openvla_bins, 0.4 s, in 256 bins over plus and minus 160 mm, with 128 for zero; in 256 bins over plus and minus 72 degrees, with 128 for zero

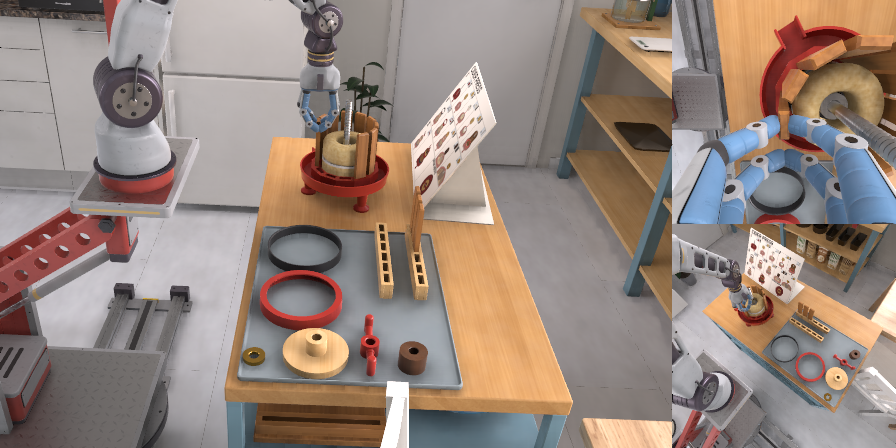R -42 -240 1641, -4 85 53, 100 2 5, 3, tips 19 -9 145, 18 10 146, -18 5 145, -18 -4 144. Base. Camera 859, 5 -85 -53

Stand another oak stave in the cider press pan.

128 128 128 128 128 128 9 128 103 143 128 162 154 128 161 153 128 96 153 128 128 128
